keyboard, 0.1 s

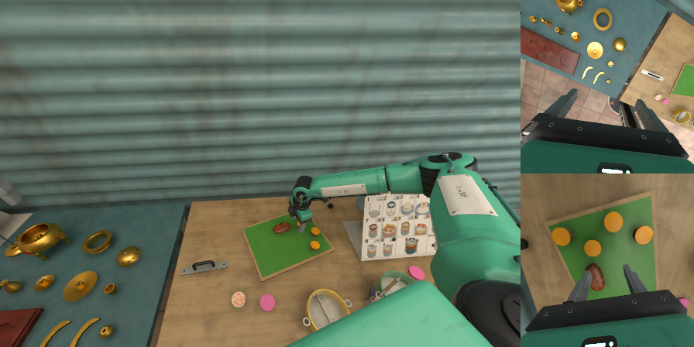R 158 695 493, 0 100 0, 31 0 -95, 60. L -547 286 241, 0 100 0, 94 0 34, 110. Base. Head -20 40. Camera 787, 0 65 76, 100 0 0

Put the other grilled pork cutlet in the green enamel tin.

R> a16 f9 w7
